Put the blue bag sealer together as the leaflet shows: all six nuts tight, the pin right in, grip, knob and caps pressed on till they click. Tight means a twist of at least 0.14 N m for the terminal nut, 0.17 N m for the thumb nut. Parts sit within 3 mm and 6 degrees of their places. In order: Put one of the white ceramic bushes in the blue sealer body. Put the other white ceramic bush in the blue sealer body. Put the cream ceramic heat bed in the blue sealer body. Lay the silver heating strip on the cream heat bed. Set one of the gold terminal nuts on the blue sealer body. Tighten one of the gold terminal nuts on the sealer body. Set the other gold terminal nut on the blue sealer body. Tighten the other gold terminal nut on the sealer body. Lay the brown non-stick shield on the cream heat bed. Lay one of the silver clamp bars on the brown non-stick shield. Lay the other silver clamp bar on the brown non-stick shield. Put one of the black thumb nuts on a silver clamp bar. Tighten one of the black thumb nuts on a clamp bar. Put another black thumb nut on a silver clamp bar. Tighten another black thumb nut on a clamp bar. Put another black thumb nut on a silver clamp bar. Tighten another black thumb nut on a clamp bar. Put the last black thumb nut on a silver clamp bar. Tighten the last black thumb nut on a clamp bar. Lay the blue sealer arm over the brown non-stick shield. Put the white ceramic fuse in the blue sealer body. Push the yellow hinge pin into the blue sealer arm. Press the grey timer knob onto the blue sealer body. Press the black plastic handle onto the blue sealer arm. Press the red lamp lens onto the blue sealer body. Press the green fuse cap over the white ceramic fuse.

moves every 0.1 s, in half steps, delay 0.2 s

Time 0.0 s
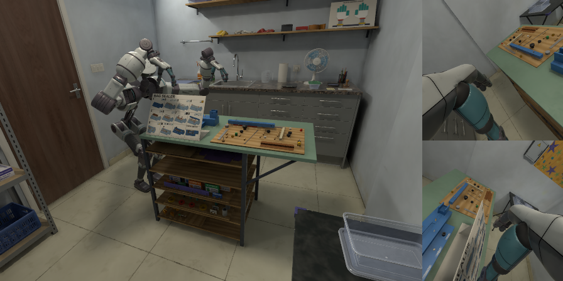C525 R424561617500600500585500448119t521486652i530630654m506630655e335580572 L513577741500600499415500552119t521513652i530370654m506370654e476612823

hold
R500498500 L500498500
R500490500e499492502 L500490500e498492499
R497482501e496482503 L499482502e496482503
R497474501e496474505 L497472501e495474502
R497468501e496470505 L497468501e496470498
R499458502e496462505 L500460500e495464496
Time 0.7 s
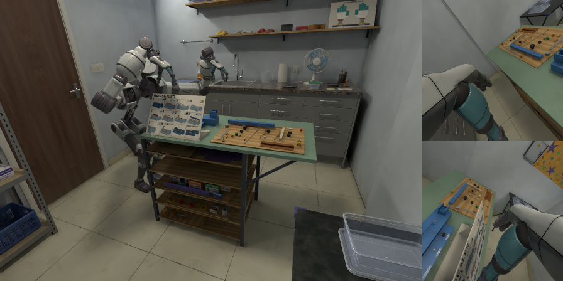C525 R424559617500600500585500448119t521486652i530630654m506630655e335578573 L513574741500600499415501552119t521513652i530370654m506370654e475610823

R499456502e495458506 L500456500e495460496
R500448500e496450507 L498446499e496452494
R500450500e496452507 L497448501e496454494
R500452500e495454506 L500452500e495456497
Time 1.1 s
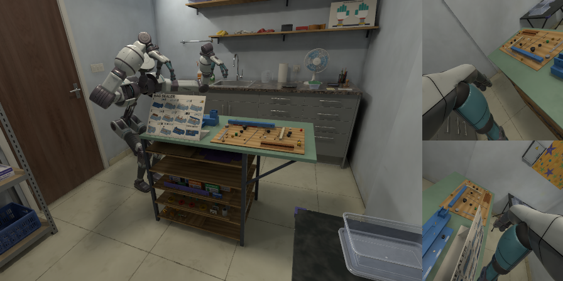C525 R423550617500600500585500448119t521486652i530630654m506630655e334570574 L512566741500600499415500552119t521513652i530370654m506370654e475602822

R500454500e493454505 L502454501e494456499
R500452500498500499500e493454505 L500454500e496456498
R500460500e494462504 L500462500e496464500
R500462500e496464505 L500462500e496464498
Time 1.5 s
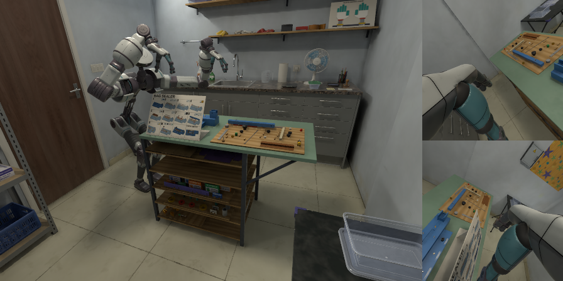C525 R423539617500600500585500448119t521486652i530630654m506630655e333560575 L512555741500600499415501552119t521513652i530370654m506370654e474592821

R500462500e496462505 L501460498499500497500e496464498
R500464500e494464504 L501464498e496466500
R500460500e496462505 L500462500e496462498
R500462500e494462504 L499462502e496462498
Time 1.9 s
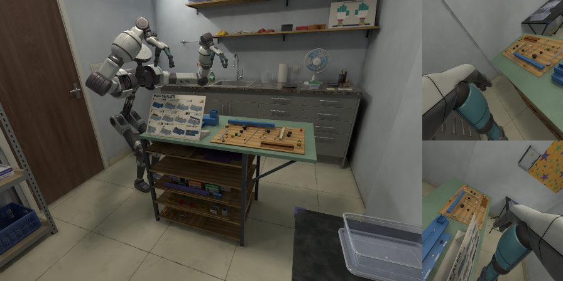C525 R423531617500600499585500448119t521486652i530630654m506630655e332551576 L512546741501600499415501552119t521513652i530370654m506370654e473583821

R500462500e494462504 L500462500e496462498
R500462500e494462504 L500462500e496462498
R500460500501500498500e496462505 L500458500e496460498
R500456500e496458505 L500456500e496456498
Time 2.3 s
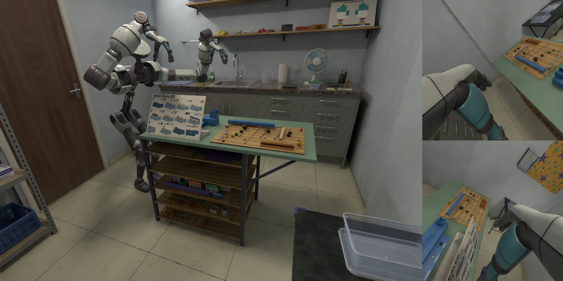C525 R423522617500600499585499448119t521486652i530630654m506630655e331543577 L512538741501600499415502552119t521513652i530370654m506370654e472576821

R500456500e494456504 L500456500e496456498
R500458500e494456504 L497458501e496458500
R498456499e494456504 L499456502e496458500
R497456501e494456504 L500456500e496458500
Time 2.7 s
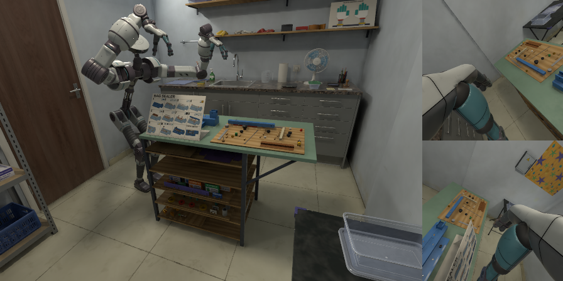C525 R423513618501600500585499448119t521486652i530630654m506630655e330534578 L512529741501600499415502552119t521513652i530370654m506370654e472567820

R499458502e493458505 L500458500e494460499
R500458500e491454505 L498458499e493458501
R500456500498500499500e488452505 L500456500e492454503
R497458501e488454505 L500458500e492456503
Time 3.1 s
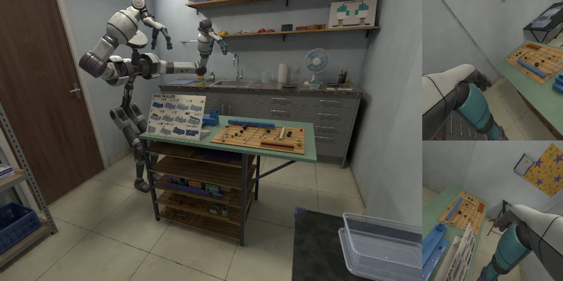C525 R423504618501600500585499448119t521486652i530630654m506630655e329524579 L512520741501600499415502552119t521513652i530370654m506370654e471558820

R497458501e488454505 L497458501e490458502
R499454502e488450507 L497454501e490454502
R500456500e487450509 L500456500e489454504
R500462500e487456509 L500462500e487458503
